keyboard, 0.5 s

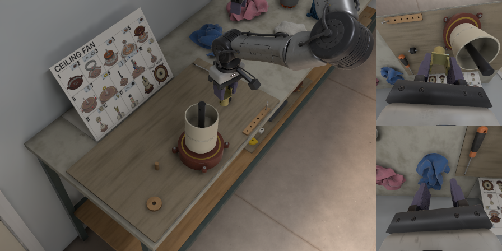R 187 858 1273, 0 100 0, -42 0 -91, 45. L 111 862 838, 0 100 -1, -81 0 -58, 36. Base. Camera 1105, 0 78 63, 100 0 0

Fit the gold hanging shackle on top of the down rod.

L> a48 r81 s43 q14 x36
